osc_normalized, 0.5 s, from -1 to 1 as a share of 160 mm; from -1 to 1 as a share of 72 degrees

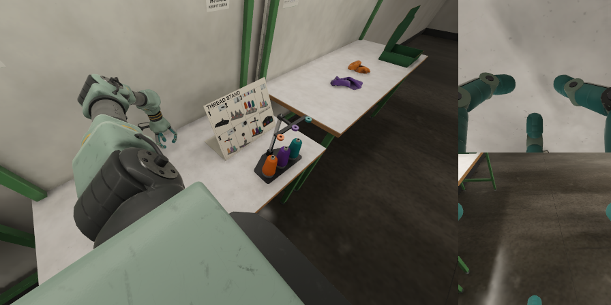R 455 -470 494, 94 -3 -34, -20 -86 -47, 142, tips 0 -82 147, 71 41 147, -71 41 147. L 211 738 69, 1 -11 -99, -9 99 -11, 44, tips 0 30 146, 26 -15 146, -26 -15 146. Base. Head 50 50. Camera 64 60 713, 42 49 -76, 77 -64 0

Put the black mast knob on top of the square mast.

[0.016, 0.000, -0.006, 0.000, 0.000, 0.000, -1.00, 0.000, 0.000, 0.000, 0.000, 0.000, 0.000, 0.000, 0.000, 0.000, 0.018, 0.000, -0.005, 0.000, 0.002, 0.000, 0.39, 0.000, 0.000, 0.000, 0.000, 0.000, 0.000, 0.000, 0.000, 0.000, 0.518, 0.000, 0.000, 0.000, 0.000]
